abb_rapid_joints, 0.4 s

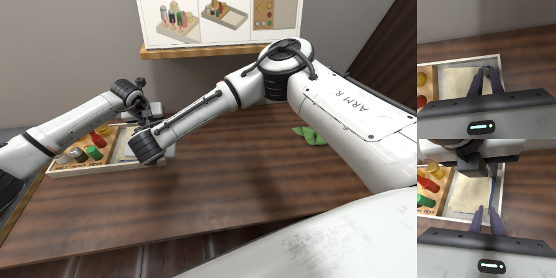R joints 95 4 -115 96 51 -65 124, 529 59 846, 60 11 -79, -17 -95 -25, 20. L joints 74 12 -78 65 -125 71 44, 661 38 847, 44 -10 -89, -18 -98 2, 20. Torso joints 334. Base. Head -19 49. Camera 144 -25 1300, 62 -21 -75, -32 -95 0
T_ROB_R: MoveAbsJ [94.7,3.6,-114.6,96.3,51.0,-65.5,123.7], vmax, fine, tool0;
T_ROB_R: g_MoveTo 20.1;
T_ROB_L: MoveAbsJ [74.0,12.0,-77.8,65.4,-125.0,70.9,44.5], vmax, fine, tool0;
T_ROB_L: g_MoveTo 19.5;
Set_torso [333.8];
Set_base [0.0,0.0,0.0];
Set_head [-18.8,48.7];

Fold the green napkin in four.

T_ROB_R: MoveAbsJ [95.5,3.9,-113.9,97.7,51.5,-66.5,124.0], vmax, fine, tool0;
T_ROB_L: MoveAbsJ [74.0,13.3,-77.4,67.7,-125.0,71.1,45.3], vmax, fine, tool0;
Set_base [0.1,0.1,0.0];
Set_head [-18.7,48.7];
